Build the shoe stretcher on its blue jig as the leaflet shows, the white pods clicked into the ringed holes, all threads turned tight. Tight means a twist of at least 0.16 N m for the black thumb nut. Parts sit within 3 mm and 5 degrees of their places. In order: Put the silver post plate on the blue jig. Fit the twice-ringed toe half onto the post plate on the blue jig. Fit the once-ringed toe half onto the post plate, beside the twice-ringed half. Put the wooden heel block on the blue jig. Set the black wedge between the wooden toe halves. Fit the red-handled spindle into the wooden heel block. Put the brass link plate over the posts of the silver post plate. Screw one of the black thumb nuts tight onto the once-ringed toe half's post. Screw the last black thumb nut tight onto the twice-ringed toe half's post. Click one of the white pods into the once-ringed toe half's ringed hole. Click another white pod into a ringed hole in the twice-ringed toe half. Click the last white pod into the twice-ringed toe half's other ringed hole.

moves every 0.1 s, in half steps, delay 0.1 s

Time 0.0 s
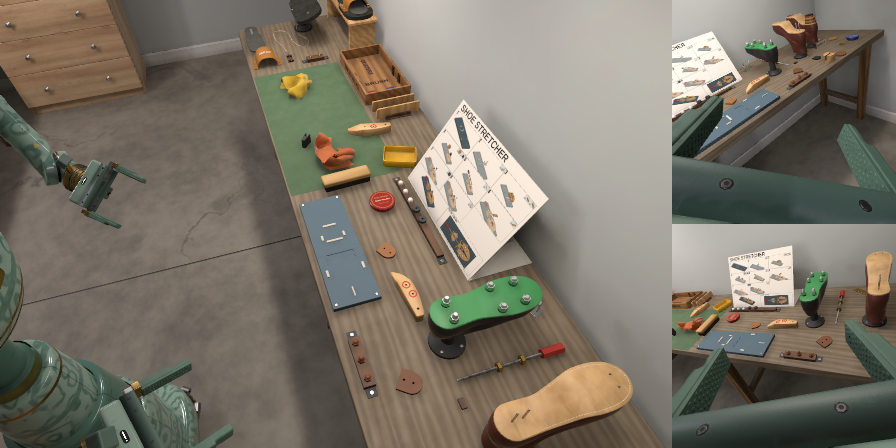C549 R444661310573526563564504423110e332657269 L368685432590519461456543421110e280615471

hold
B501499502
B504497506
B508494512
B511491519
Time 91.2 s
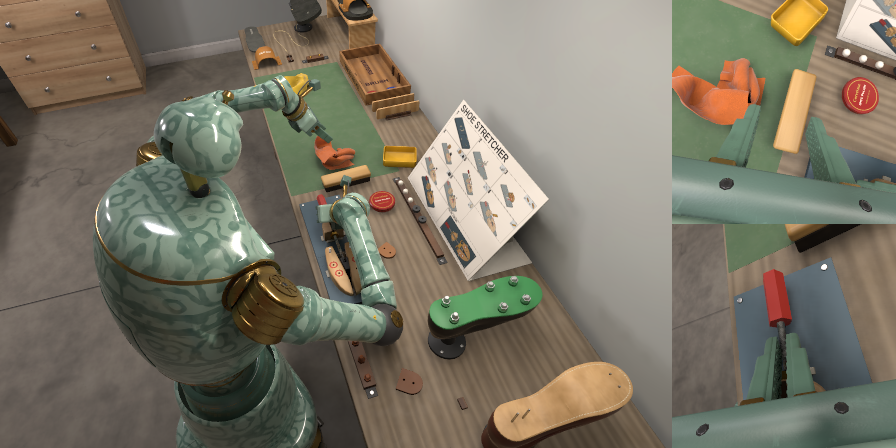C549 R479744473467572561594521526007e513725371 L482708519553582522538500407045e386687524

R499510498
R499498498503500501500
hold
R499496498
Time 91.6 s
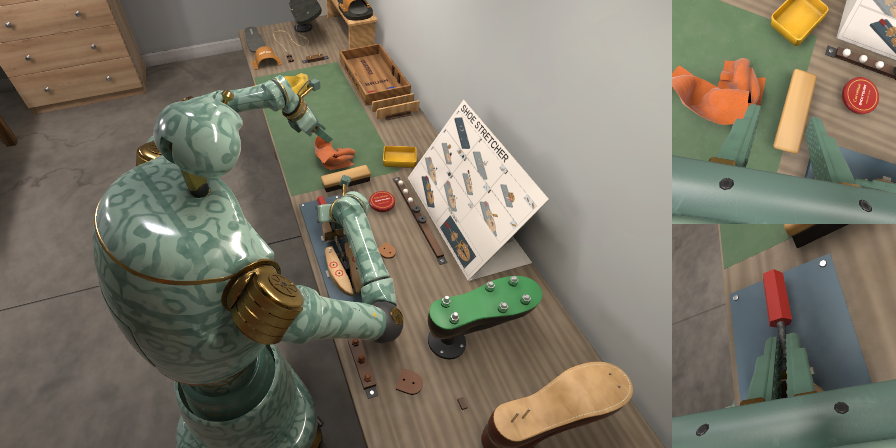C549 R479745473467573560594521526007e513725372 L481708519553582522538500407045e386687524

hold
hold
hold
R499498498500500500510
R499498498500500500509
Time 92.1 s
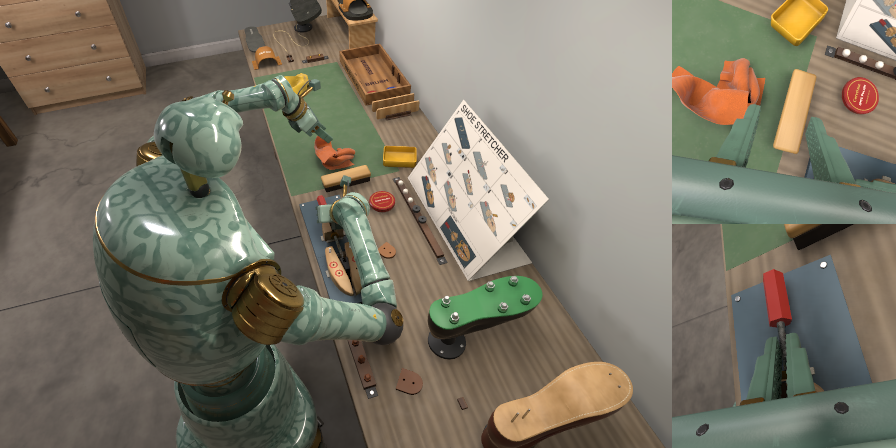C549 R479745473467572560594521526007e513725372 L482708519553582522538500407045e386687524

hold
hold
hold
hold
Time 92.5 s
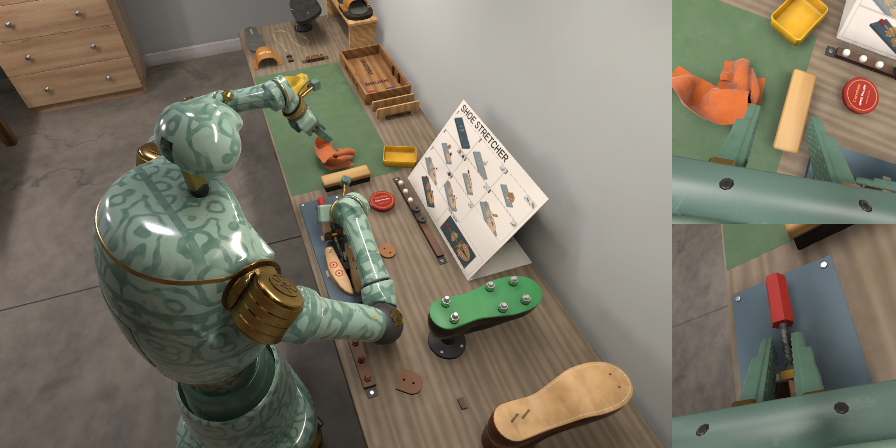C549 R479745473467572560594521526016e513725372 L482708519553582522538500407045e386687524

R500484500
R498466501
R498442505497502499500
R505420513492508497500
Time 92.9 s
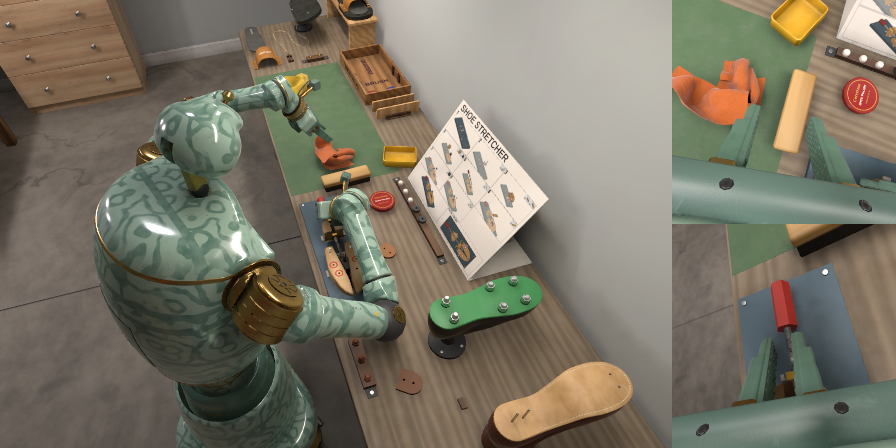C549 R479740473467573560594521526016e514723373 L482708519553582522538500407045e386687524

R524406519481522494500
R543400518473536492518
R567406494473544492500
R584418467479548495527
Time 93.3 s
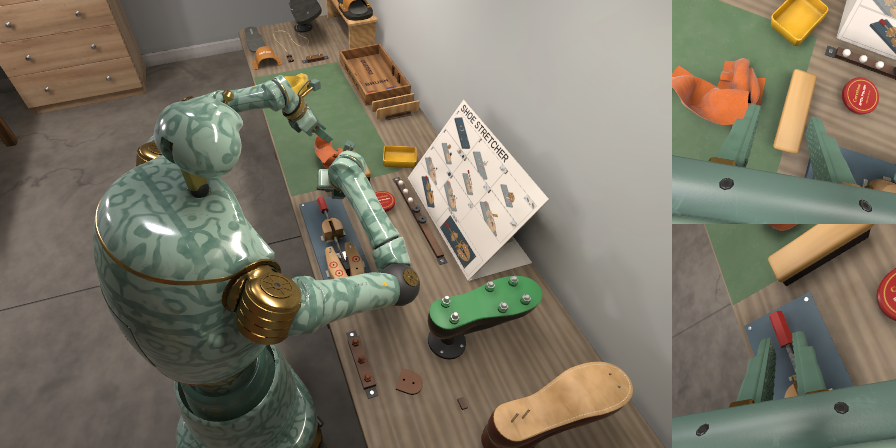C549 R486719476482582554598519504032e522706385 L482708519553582522538500407045e386687524

R593428444486548499500
R592440431489544501509e542438442
R593448424492540502500
R593454419495540503508
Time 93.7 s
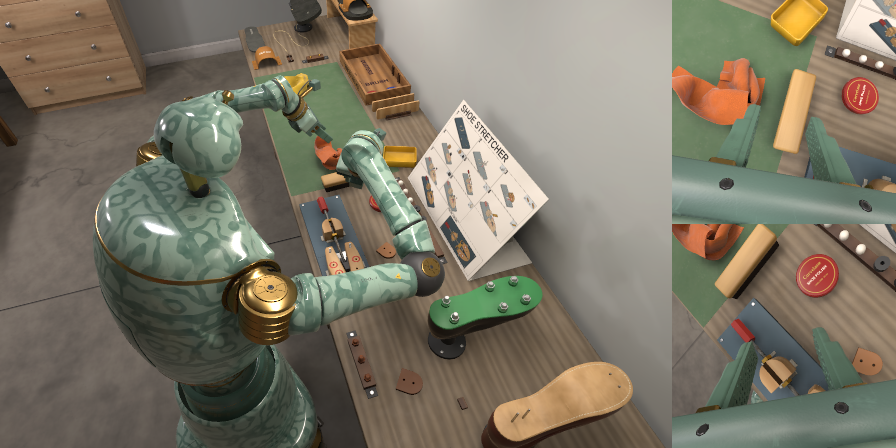C549 R506705464501588548593517468054e532687379 L482708519554582522538500407045e386687524

R591460416497540504500
R592466413497538504508
R594472412496538505500
R596476411496538505508
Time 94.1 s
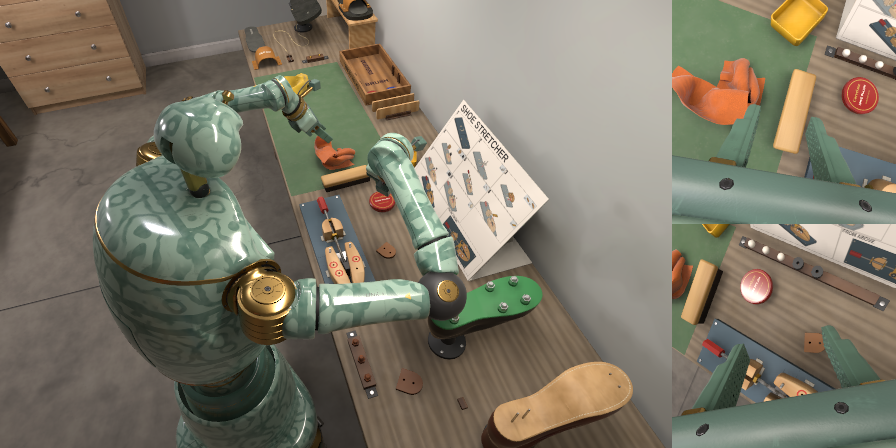C549 R527696446512589544580518442070e537678360 L482708519554582522538500407045e386687524

R595482409496540502500
R595486409496540502507
R592492408495540503500
R594496408494542501507
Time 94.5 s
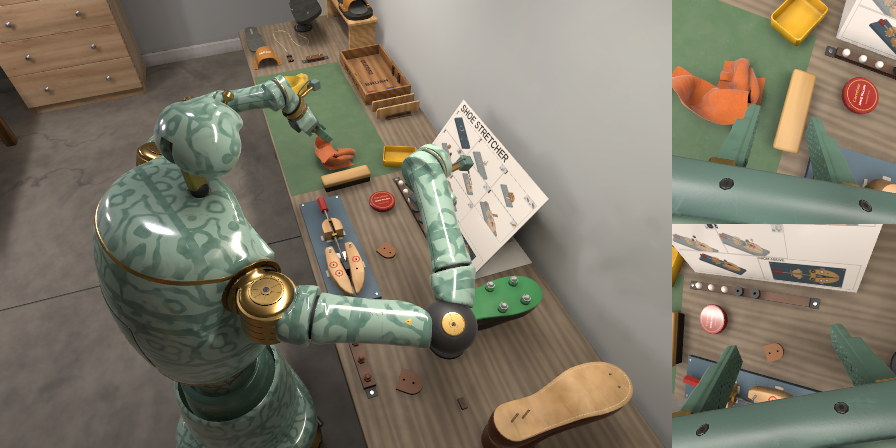C549 R547692426522590537558518421085e537673342 L482708519554582522538500407045e386687524

R594502408493542499500
R594508408491542500507
R594514408490544498500
R594520408491546496503
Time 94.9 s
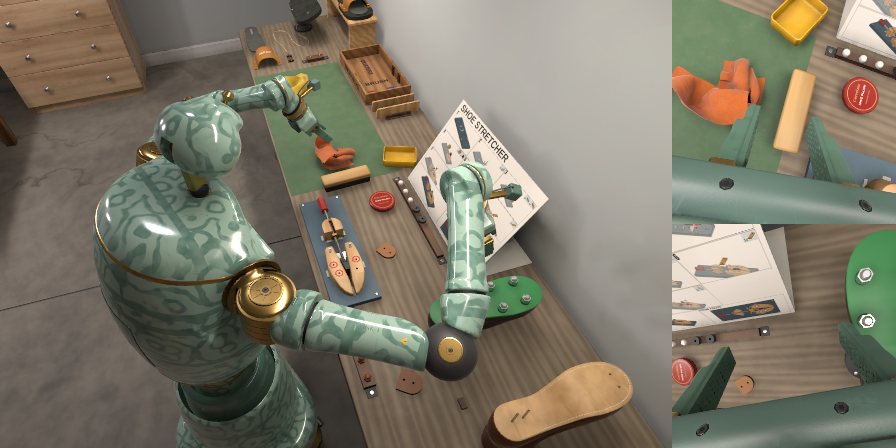C549 R571694403532592521526512404099e534671328 L482708519553582522538500407045e386687524

R592526408490546494500
R592528408489544492500
R592532408490546489500
R591536411488546486500
